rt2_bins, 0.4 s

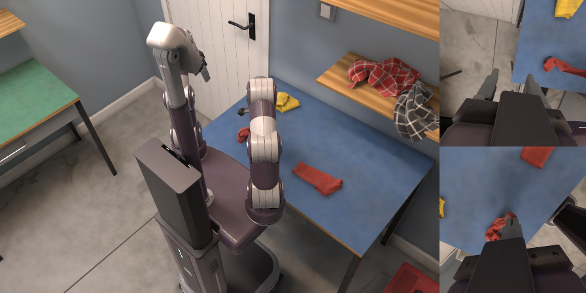R 374 72 904, 13 -7 -99, -76 -64 -6, 2. L 360 437 1039, 26 -1 -96, 0 -100 1, 60. Base. Camera -427 -601 2066, 41 51 -76, 71 -70 -9

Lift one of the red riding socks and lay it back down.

0 128 128 126 129 129 128 253 128 128 128 128 128 128 93 128 128 128
